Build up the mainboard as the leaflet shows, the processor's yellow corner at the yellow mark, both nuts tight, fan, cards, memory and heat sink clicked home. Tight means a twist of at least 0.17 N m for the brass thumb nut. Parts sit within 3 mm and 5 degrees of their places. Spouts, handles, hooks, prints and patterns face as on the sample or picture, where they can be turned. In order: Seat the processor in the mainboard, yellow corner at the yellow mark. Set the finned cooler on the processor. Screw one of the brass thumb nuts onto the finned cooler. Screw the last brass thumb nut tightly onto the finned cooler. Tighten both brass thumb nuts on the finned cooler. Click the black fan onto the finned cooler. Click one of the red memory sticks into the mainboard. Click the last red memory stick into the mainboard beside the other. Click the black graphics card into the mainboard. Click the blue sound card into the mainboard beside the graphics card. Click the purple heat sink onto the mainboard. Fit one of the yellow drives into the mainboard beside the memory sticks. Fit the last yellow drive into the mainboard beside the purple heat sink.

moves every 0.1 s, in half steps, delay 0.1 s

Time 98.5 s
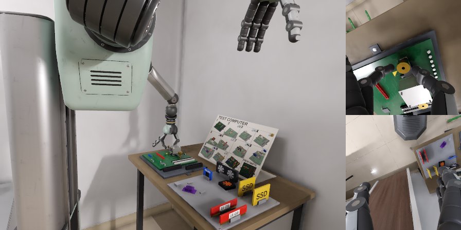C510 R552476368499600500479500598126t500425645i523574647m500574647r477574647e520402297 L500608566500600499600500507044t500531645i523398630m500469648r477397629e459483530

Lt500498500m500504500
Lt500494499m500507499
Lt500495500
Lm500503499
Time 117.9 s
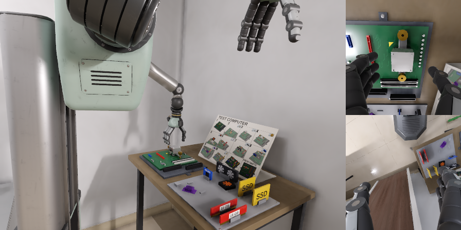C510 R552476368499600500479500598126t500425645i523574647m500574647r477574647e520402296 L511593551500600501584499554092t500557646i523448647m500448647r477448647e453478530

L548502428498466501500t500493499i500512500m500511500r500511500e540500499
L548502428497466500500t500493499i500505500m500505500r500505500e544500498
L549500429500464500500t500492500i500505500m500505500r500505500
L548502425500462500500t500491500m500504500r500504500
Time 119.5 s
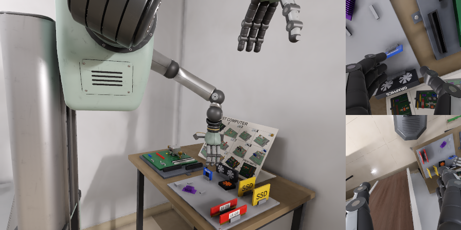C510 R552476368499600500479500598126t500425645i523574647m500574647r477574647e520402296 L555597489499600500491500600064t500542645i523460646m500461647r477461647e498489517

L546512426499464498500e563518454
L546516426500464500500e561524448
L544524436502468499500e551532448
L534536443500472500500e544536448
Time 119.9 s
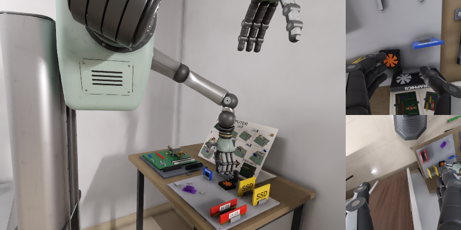C510 R552476367499600500479500598126t500425645i523574647m500574647r477574647e520402296 L566602474500600500465500594064t500542645i523460646m500460647r477461647e511494507

L521534466499484498500e530524464
L507528487e511518481
L500514500e505510491
L496502501500500500500
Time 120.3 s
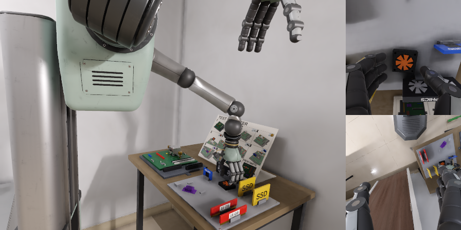C510 R552476367499600500479500598126t500425645i523574647m500574647r477574647e520402296 L569608469500600500458500591064t500542645i523460646m500460647r477461647e514498502

L497498500
hold
hold
hold
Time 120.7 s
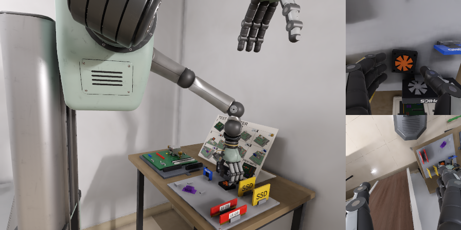C510 R552476367499600500479500598126t500425645i523574647m500574647r477574647e520402296 L569608469500600500458500591064t500542645i523460646m500460647r477461647e514498502

hold
hold
L498498501
hold
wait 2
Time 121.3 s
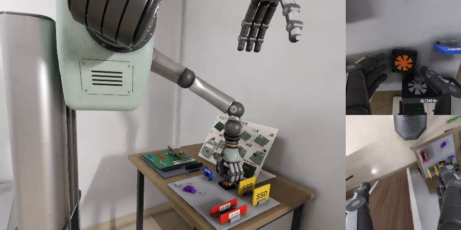C510 R552476367499600500479500598126t500425645i523574647m500574647r477574647e520402296 L569608470500600500458500591064t500542645i523460646m500460647r477461647e514498502

L497506500502500499500
L497512500
L496520498
L496524498
L497522500
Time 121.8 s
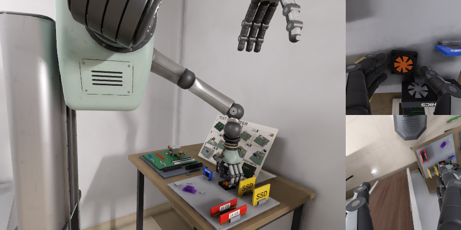C510 R552476367499600500479500598126t500425645i523574647m500574647r477574647e520402296 L569612469500600500458500591064t500542645i523460646m500460647r477461647e515500500

L498514501t500498500i500502500m500502500r500502500
L499508498t500495500i500505500m500505500r500505500
Lt500491500i500509500m500509500r500509500
Lt500489500i500511500m500511500r500510500
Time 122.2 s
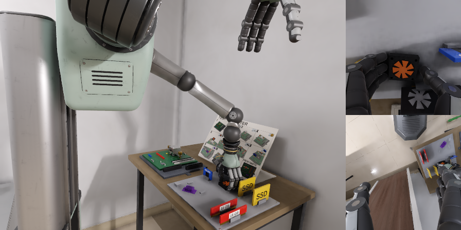C510 R552476367499600500479500598126t500425645i523574647m500574647r477574647e520402296 L569615470500600500458500591059t500540645i523463646m500463647r477463647e515502499

Lt500494499i500503500m500503500r500503500
Lt500477494i500509498m500510498r500510498
Lt500460484i500518495m500519495r500519495
L497496500t500454478i500524493m500525493r500525493
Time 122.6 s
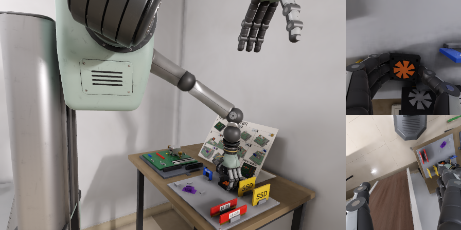C510 R552476367499600500479500598126t500425645i523574647m500574647r477574647e520402296 L569615470500600500458500591051t500535645i523467647m500467647r477467647e515502499

L497486500
L497470500502502499500t500455478i500528492m500528492r500528492
L492450506502508499500
L487434515500516500500m500528491
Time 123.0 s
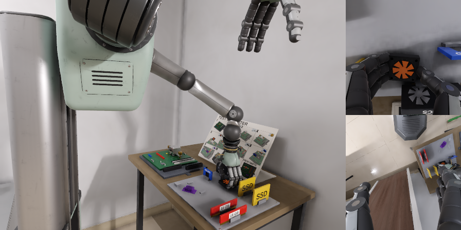C510 R552476367499600500479500598126t500425645i523574647m500574647r477574647e520402296 L568611470501600501460499591049t500534644i523467646m500467647r477467647e514499502

L481436525500526500500
L475450532500534500500
L471464535498536501500
L473474536498536501500
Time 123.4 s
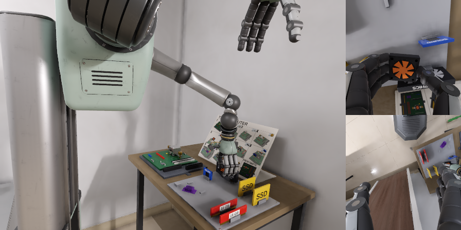C510 R552476367499600500479500598126t500425645i523574647m500574647r477574647e520402296 L564598476501600501480500598049t500534644i523467646m500467647r477467647e507491510

L474480535501536502500
L473484534501536502500e482474519
L473486534500536500500e478478520
L474488535500536500500
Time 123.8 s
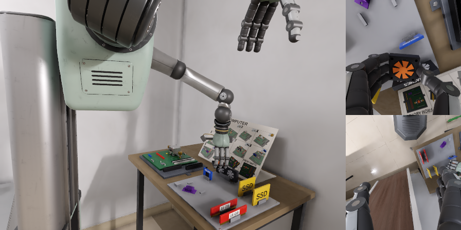C510 R552476368499600500479500598126t500425645i523574647m500574647r477574647e520402296 L558595484500600500507500600049t500534644i523467646m500467647r477467647e502486516

L473490534500538500500
L473492534500536500500
L473494536500536500500
L474494535500536500500
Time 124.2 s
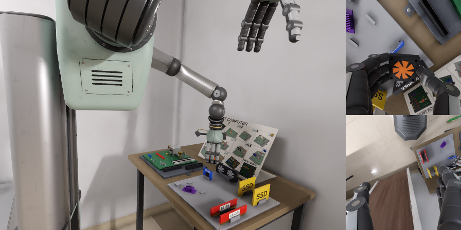C510 R552476368499600500479500598126t500425645i523574647m500574647r477574647e520402296 L553593492500600500534500594049t500534644i523467646m500467647r477467647e495483520

L473494534500536500500
L473496534502536499500
L473496534502536499500
L473494534500536500500
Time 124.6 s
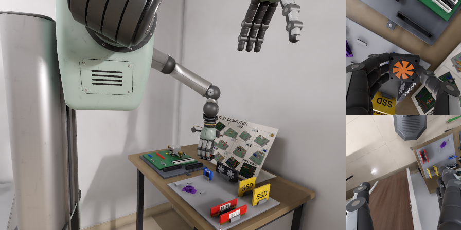C510 R552476368499600500479500598126t500425645i523574647m500574647r477574647e520402296 L547593500501600500559499581049t500534644i523467646m500467647r477467647e488481524

L473494534500536500500
L471496535500538500500
L473496534500536500500
L473496534500536500500
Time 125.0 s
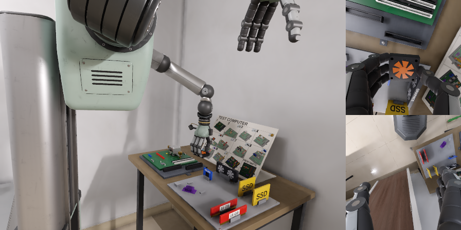C510 R552476368499600500479500598126t500425645i523574647m500574647r477574647e520402296 L541592507501600500579500561049t500534644i523467646m500467647r477467647e481480526

L473494534500536500500
L473494534503536500500e482488506
L473494534503536500500
L475494532500538500500
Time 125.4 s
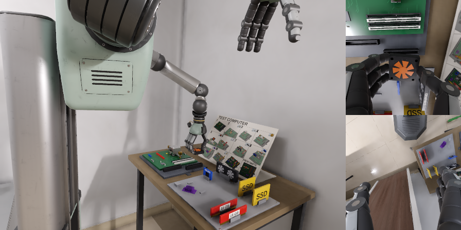C510 R552476368499600500479500598126t500425645i523574647m500574647r477574647e520402296 L536591515500600500593500537049t500534644i523467646m500467647r477467647e475478528

L473496534500536500500
L474496535500536500500
L473494534500536500500
L473494534500538500500
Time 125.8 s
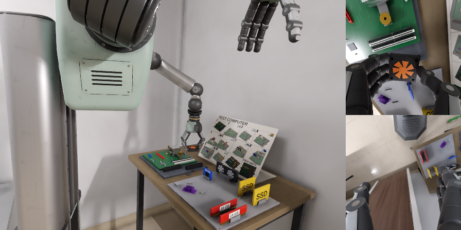C510 R552476368499600500479500598126t500425645i523574647m500574647r477574647e520402296 L530591523500600500599500510049t500534644i523467646m500467647r477467647e469477529

L473496534500536500500
L473496534502536499500
L471494535502538499500
L471494535500538500500
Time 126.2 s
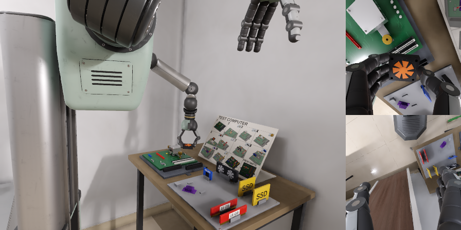C510 R552476368499600500479500598126t500425645i523574647m500574647r477574647e520402296 L525590531500600500598500482049t500534644i523467646m500467647r477467647e462476530

L473496534500536500500
L475496532500536500500
L473496534501538502500
L473496534503536500500
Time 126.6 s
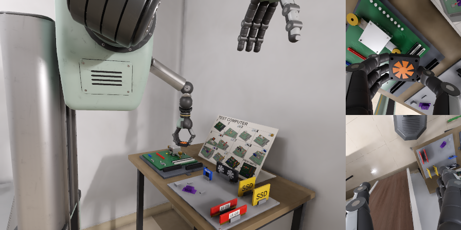C510 R552476368499600500479500598126t500425645i523574647m500574647r477574647e520402296 L519590539500600499590500455049t500534644i523467646m500467647r477467647e458476530

L473498534502536499500
L473498534500536500500
L471500535500536500500
L473504534500536500500
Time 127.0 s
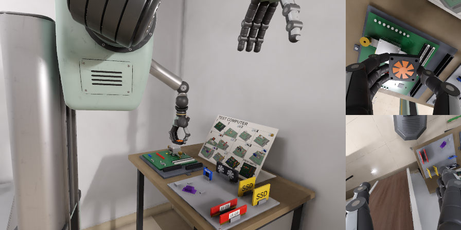C510 R552476368499600500479500598126t500425645i523574647m500574647r477574647e520402296 L513590547500600500574500433049t500534644i523467646m500467647r477467647e454476530

L475508530500534500500
L478510527500530500500
L485516517502520499500
L492518506502510499500
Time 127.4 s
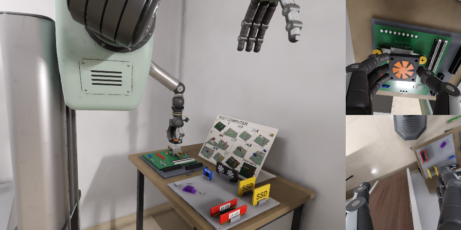C510 R552476368499600500479500598126t500425645i523574647m500574647r477574647e520402296 L508592554500600500556500417049t500534644i523467646m500467647r477467647e453477530

L497512500
L499502498
L498498497
hold
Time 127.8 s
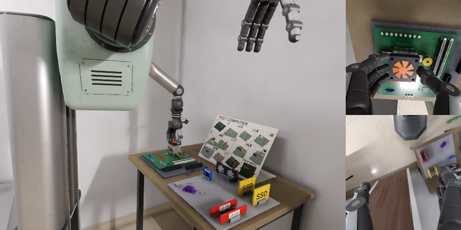C510 R552476368499600500479500598126t500425645i523574647m500574647r477574647e520402296 L508595554500600500554500416049t500534644i523467646m500467647r477467647e454477530

hold
hold
Lt500455479r500529491
L499496496
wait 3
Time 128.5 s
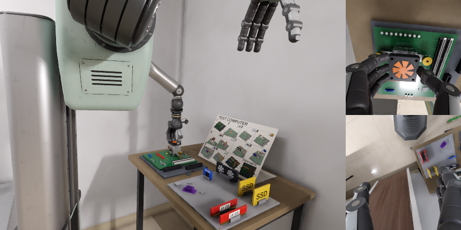C510 R552476368499600500479500598126t500425645i523574647m500574647r477574647e520402296 L508595554500600500554500416049t500534644i523467646m500467647r477467647e454477530

L499498498501500502500
L500500497
L500500497504502502500
L500500497
L499504496
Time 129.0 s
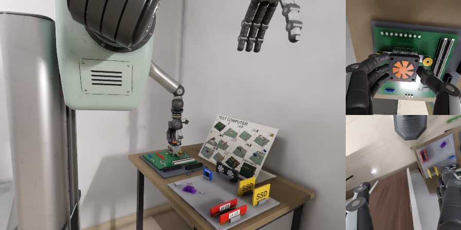C510 R552476368499600500479500598126t500425645i523574647m500574647r477574647e520402296 L508595554499600502553502415049t500534644i523467646m500467647r477467647e455477530

L498510497
L497510500
L499506498
L498504497
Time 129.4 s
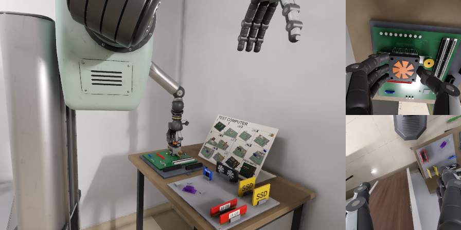C510 R552476368499600500479500598126t500425645i523574647m500574647r477574647e520402296 L508598554499600502553502415049t500534644i523467646m500467647r477467647e456478530

L498506497
L496508498
L496510498
L494512499
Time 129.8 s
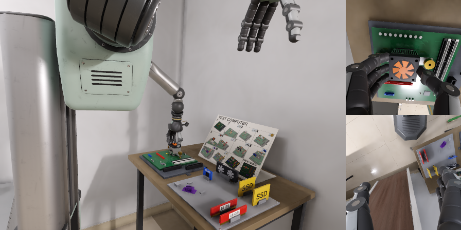C510 R552476367499600500479500598126t500425645i523574647m500574647r477574647e520402296 L508599554499600502553502415049t500534644i523467646m500467647r477467647e457478530

L494516499
hold
Lt500455477i500527492m500527492r500527492
hold
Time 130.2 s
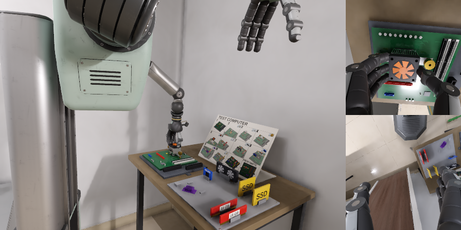C510 R552476367499600500479500598126t500425645i523574647m500574647r477574647e520402297 L508599554499600502553502415049t500534644i523467646m500467646r477467646e457478530

hold
L493520501
L493524501
L491528502
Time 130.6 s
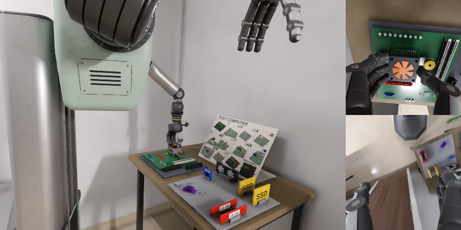C510 R552476367499600500479500598126t500425645i523574647m500574647r477574647e520402297 L508599554499600503553502415049t500533643i523467646m500467646r477467646e458479530

L491530502
hold
hold
hold
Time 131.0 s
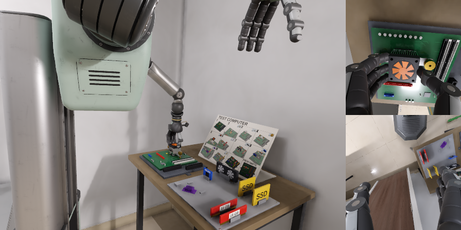C510 R552476366499600500479499598126t500425645i523574647m500574647r477574647e521402297 L508600554499600503553503415049t500533643i523467646m500467646r477467646e458479530

L491520502
L493512501
L496502501
L497496500
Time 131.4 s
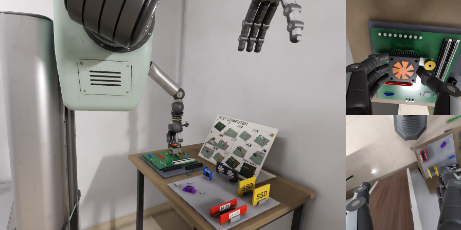C510 R552476367499600500479500598126t500425645i523574647m500574647r477574647e520402297 L508599554499600502553503415049t500533643i523467646m500467646r477467646e457479530

L497494500
L497494500500500500500
hold
hold
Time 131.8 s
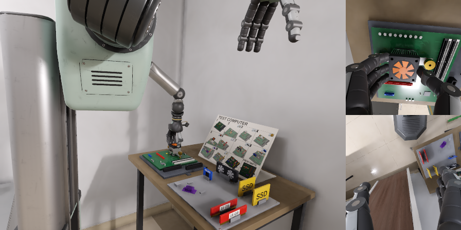C510 R552476368499600500479500598126t500425645i523574647m500574647r477574647e520402296 L508599554498600502553503415049t500534643i523467646m500467646r477467646e457478530

Lt500461484i500520496m500523494r500520495
Lt500465490i500514499m500518498r500514499
Lt500490503i500482504m500497504r500482504
L497496500t500518508i500455498m500473504r500453497
Lt500540502i500443488m500464500r500440487
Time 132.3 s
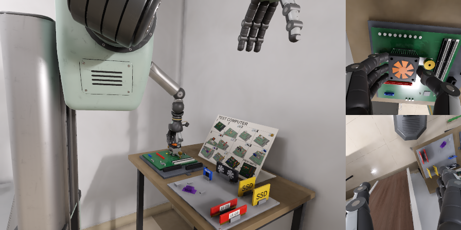C510 R552476367499600500479500598126t500425645i523574647m500574647r477574647e520402296 L509599553498600502553503415052t500533646i523459649m500463649r477459649e457478530

Lt500541498i500454484m500471497r500453484
Lm500481496r500478488
Li500487491m500491497r500491493
Lt500507497i500492494r500493494
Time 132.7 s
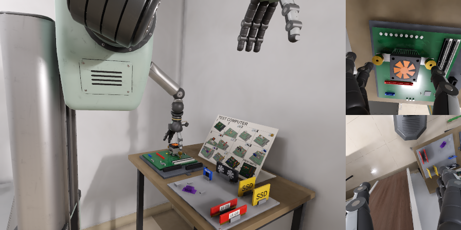C510 R552476368499600500479500598126t500425645i523574647m500574647r477574647e520402296 L508599554498600502553503415124t500571647i523406636m500429648r477406636e457478530

L499494496t500505498i500494495r500492494
L499484496t500502499i500496497
L501474492500498500500i500497498
L510470467500490500500
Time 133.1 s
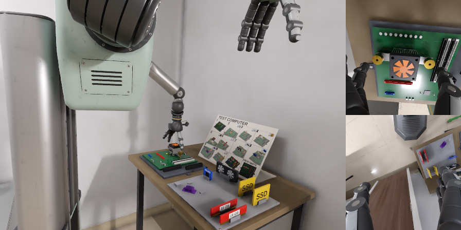C510 R552476367499600500479500598126t500425645i523574647m500574647r477574647e520402296 L508597554498600502553503415126t500576645i523399630m500426647r477398630e455478530

L519474437500480500500
L528482412500474500500r500498498
L534490400500470500500
L536496396500468500500
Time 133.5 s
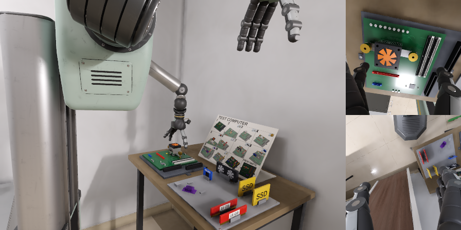C510 R552476368499600500479500598126t500425645i523574647m500574647r477574647e520402296 L513593540498600502566503425126t500575645i523397629m500426646r477399631e456477530

L537500395500466500500e544500498
L533504396498466501500e558500496
L535502395500468500500
L534502397500468500500
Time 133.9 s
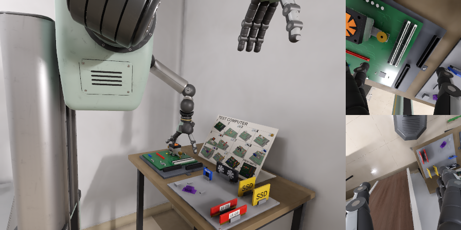C510 R552476368499600500479500598126t500425645i523574647m500574647r477574647e520402296 L522593517497600502582503444126t500575645i523398629m500426646r477399631e467478529

L535502395499466498500
L534502397499468498500
L536504393500468500500
L536504396500466500500e584512471
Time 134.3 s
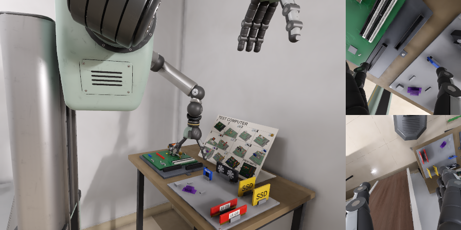C510 R552476368499600500479500598126t500425645i523574647m500574647r477574647e520402296 L530594495498600501594502465126t500575645i523398629m500426646r477399631e482481526

L533502396500466500500
L534500397499468498500
L535502395499468498500
L535504395499466498500
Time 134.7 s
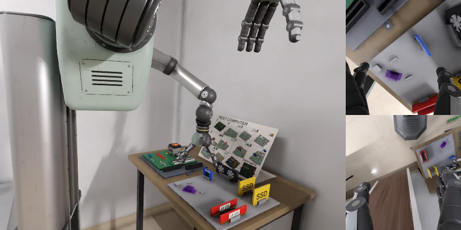C510 R552476368499600500479500598126t500425645i523574647m500574647r477574647e520402296 L538595472498600500599502489126t500575645i523398629m500426646r477399631e500485517

L533502396500466500500
L534502397500468500500e577520433
L536502399500468497500e572518429
L534504397500468497500
